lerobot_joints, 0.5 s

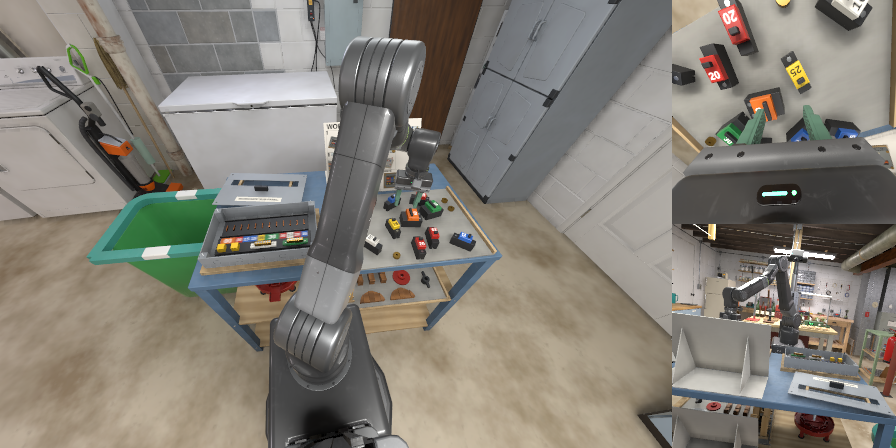R joints 37 41 78 0 62 -17, 450 -370 126, 0 1 -100, 34 94 1, 54. Torso joints 457. Camera -91 -16 667, 66 -12 -74, -18 -98 0
{"j1.pos": 36.6, "j2.pos": 40.6, "j3.pos": 78.0, "j4.pos": 0.5, "j5.pos": 61.8, "j6.pos": -16.7, "grip.pos": 49, "t1.pos": 456.9}

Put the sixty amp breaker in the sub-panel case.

{"j1.pos": 39.9, "j2.pos": 46.3, "j3.pos": 73.1, "j4.pos": 0.0, "j5.pos": 60.4, "j6.pos": -28.0, "grip.pos": 49, "t1.pos": 456.9}
